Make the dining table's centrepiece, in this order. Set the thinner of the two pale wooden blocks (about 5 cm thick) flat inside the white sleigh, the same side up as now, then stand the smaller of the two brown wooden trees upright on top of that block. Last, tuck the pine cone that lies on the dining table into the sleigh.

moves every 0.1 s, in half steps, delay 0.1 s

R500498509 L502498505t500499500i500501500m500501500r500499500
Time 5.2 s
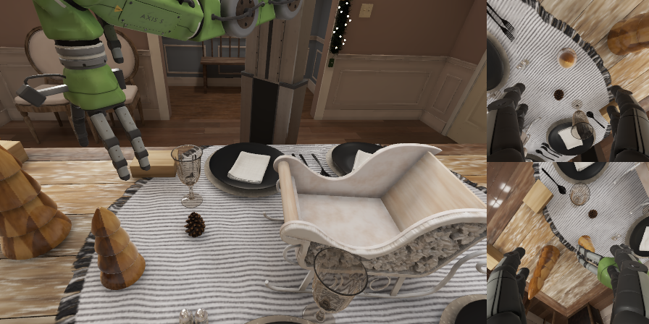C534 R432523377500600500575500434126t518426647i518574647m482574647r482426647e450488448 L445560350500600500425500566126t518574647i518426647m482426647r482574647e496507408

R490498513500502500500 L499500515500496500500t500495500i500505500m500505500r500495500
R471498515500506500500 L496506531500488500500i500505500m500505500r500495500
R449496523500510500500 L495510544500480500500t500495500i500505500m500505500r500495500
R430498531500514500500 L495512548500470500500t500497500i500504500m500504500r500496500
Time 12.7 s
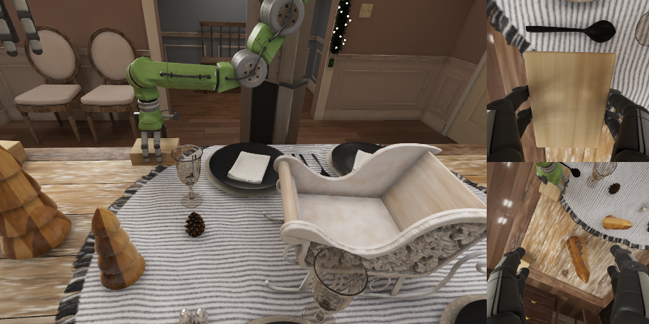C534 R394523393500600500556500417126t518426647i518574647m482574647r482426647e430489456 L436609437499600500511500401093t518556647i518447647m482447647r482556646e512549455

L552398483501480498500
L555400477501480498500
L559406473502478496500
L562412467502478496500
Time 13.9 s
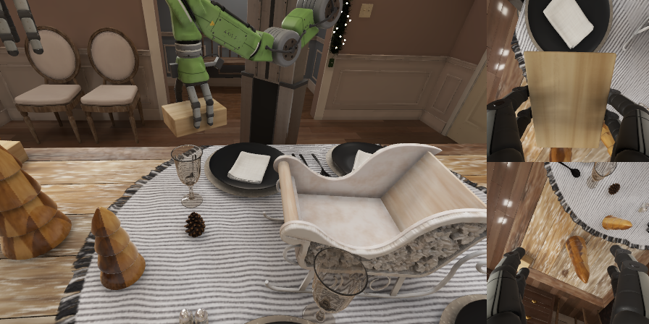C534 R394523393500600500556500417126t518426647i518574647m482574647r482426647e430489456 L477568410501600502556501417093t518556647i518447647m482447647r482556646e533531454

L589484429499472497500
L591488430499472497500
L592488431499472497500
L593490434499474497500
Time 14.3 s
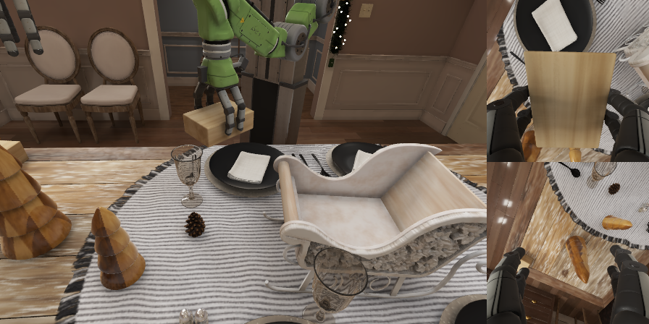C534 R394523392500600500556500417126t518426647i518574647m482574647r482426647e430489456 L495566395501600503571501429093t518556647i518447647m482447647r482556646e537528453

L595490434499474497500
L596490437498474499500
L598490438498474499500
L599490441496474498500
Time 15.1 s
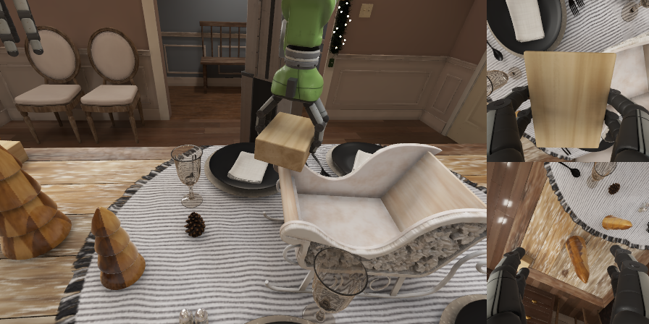C534 R395523392500600500556500417126t518426647i518574647m482574647r482426647e430489456 L534563370500600502591501459093t518556647i518447647m482447647r482556646e542525441

L603486451496472498500
L604488454496468498500
L603488456496468498500
L597488459496470498500
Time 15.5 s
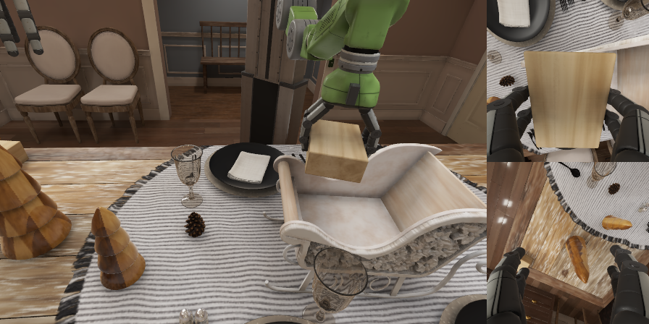C534 R395523392500600500556500417126t518426647i518574647m482574647r482426647e430489456 L552561361499600501597501477093t518556647i518447647m482447647r482556646e546524434

L585488465496476498500
L571490472498482499500
L556492480499488497500
L544492487
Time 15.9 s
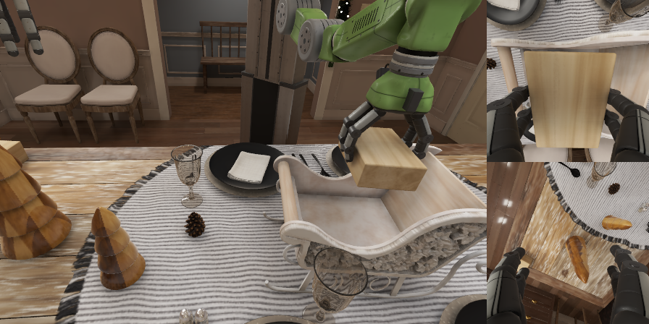C534 R395523392500600500556500417126t518426647i518574647m482574647r482426647e430489456 L569560353499600500600501492093t518556647i518447647m482447647r482556646e552523425

L526494492
L512494499
hold
hold
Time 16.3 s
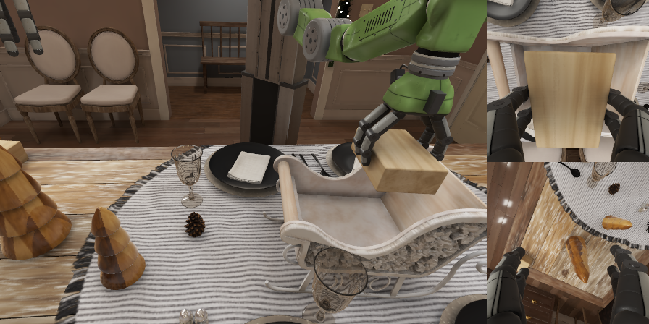C534 R395523392500600500556500417126t518426647i518574647m482574647r482426647e430489456 L574560351500600500600500494093t518556647i518447647m482447647r482556646e555522422

hold
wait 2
L497496505
hold
hold
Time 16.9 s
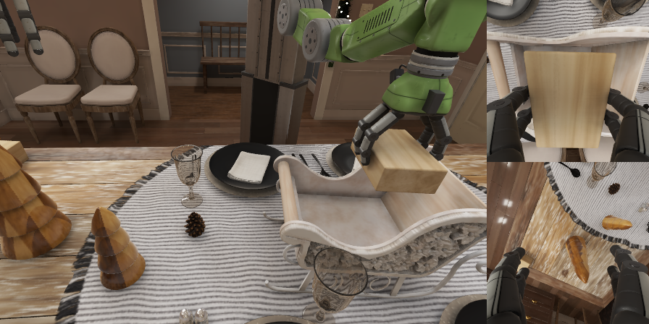C534 R395523392500600500556500417126t518426647i518574647m482574647r482426647e430489456 L573560352500600500600500494093t518556647i518447647m482447647r482556646e555522423

hold
L498514504
L498538504e498520504
L501564503e497530505
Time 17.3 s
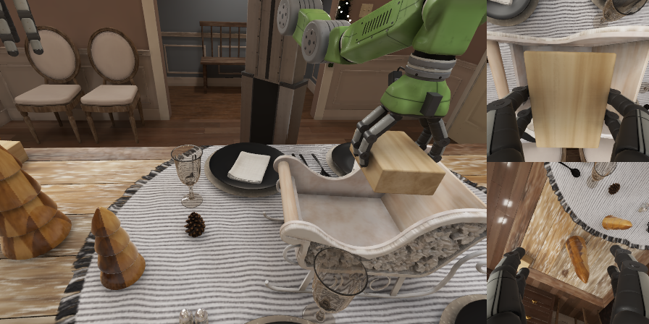C534 R394523392500600500556500417126t518426647i518574647m482574647r482426647e430489456 L573562352500600500600500494093t518556647i518447647m482447647r482556646e555523423

L501578503
L501590503
L499592502
L501588503499498502500
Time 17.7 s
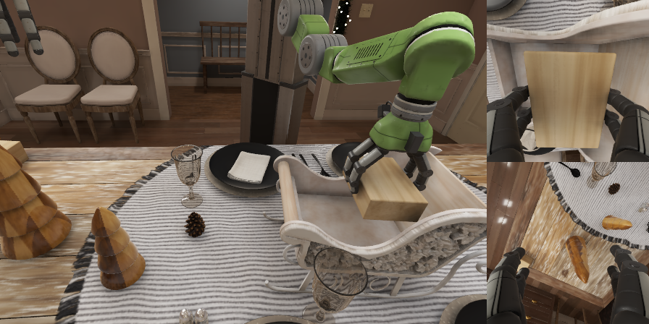C534 R395523392500600500556500417126t518426647i518574647m482574647r482426647e430489456 L573582351500600500600500494093t518556647i518447647m482447647r482556646e554533425

L501576503
L500562504
L498548504
L500534504
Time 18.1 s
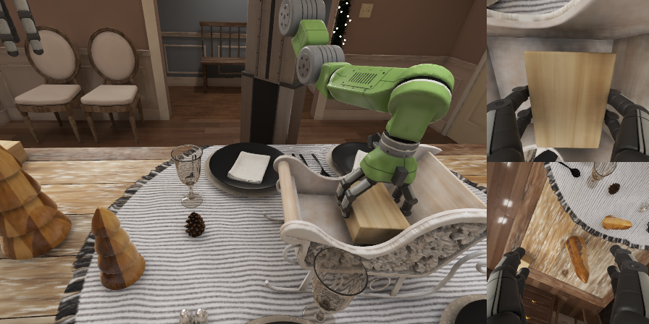C534 R395523392500600500556500417126t518426647i518574647m482574647r482426647e430489456 L573596351499600501600501495093t518556647i518447647m482447647r482556646e554538426

L501520503
L501508503
hold
hold
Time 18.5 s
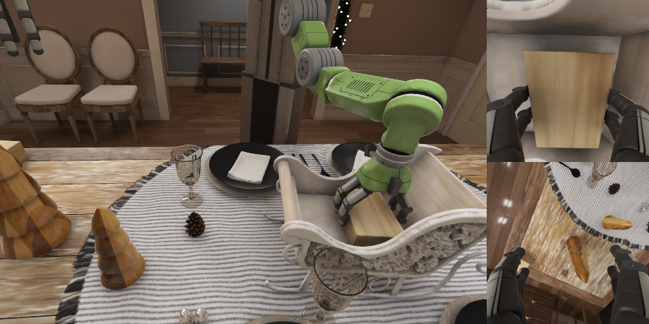C534 R395523392500600500556500417126t518426647i518574647m482574647r482426647e430489456 L573600351500600500600500494093t518556647i518447647m482447647r482556646e554539426

L498498504t500474500i500543494m500543494r500454494
Lt500491501i500515501m500515501r500484501
Lt500501500i500499500m500499500r500501500
Lt500501500i500499500m500499500r500501500
Lt500502500i500499500m500499500r500502500
Lt500502500i500499500m500499500r500502500
Lt500505500i500495500m500494500r500505500
Lt500506499i500492500m500492500r500506500
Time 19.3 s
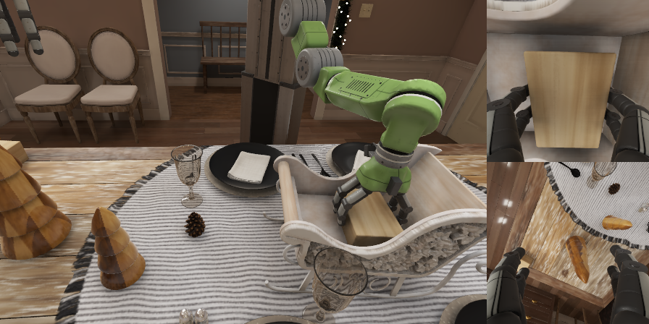C534 R395523392500600500556500417126t518426647i518574647m482574647r482426647e430489456 L573600351500600500600500494101t518560647i518443647m482443647r482559646e554539426

Lt500504499i500494500r500504500
Lm500497500
Li500499500
hold
L501494503
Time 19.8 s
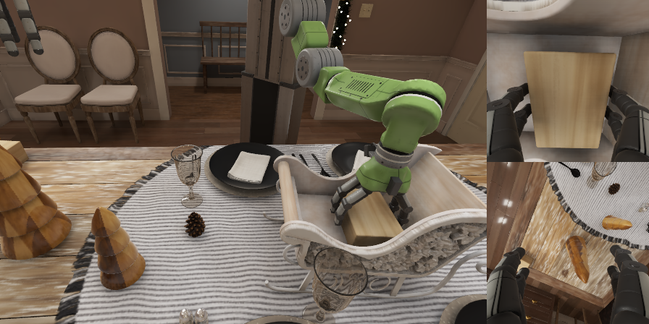C534 R395523392500600500556500417126t518426647i518574647m482574647r482426647e430489456 L573600351500600500600500494112t518564646i518436647m482436647r482564646e554539426

L501474503
L496450503
L481426502497502501500
L461416504496502500500
